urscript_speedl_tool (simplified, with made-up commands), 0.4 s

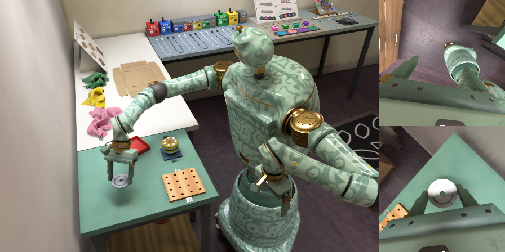R -289 828 811, -12 91 -39, -96 -1 28, 69. L 232 788 662, 7 100 5, -50 0 87, 110. Base. Camera 924, -2 59 81, 100 4 0

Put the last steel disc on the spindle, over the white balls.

right: speedl(in_tool([-0.149, -0.073, -0.127, 0.29, 0.00, -0.63]), a=5)
right: rq_move(108)
left: speedl(in_tool([0.000, 0.000, 0.000, 0.00, 0.00, 0.00]), a=5)
left: rq_move(0)
set_base([0.000, 0.000, 0.000])
